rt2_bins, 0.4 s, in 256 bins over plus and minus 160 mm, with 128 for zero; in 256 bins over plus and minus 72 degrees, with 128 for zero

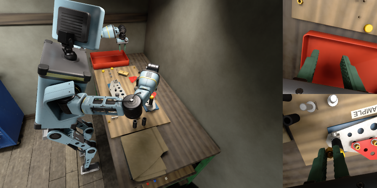R 547 -184 206, 0 0 -100, 2 100 0, 13. L 545 537 203, 0 0 -100, -100 2 0, 40. Base. Camera 164 -874 903, 32 67 -67, 93 -35 9

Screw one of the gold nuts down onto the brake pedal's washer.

0 77 185 127 128 127 172 255 128 128 128 128 128 128 161 128 128 128
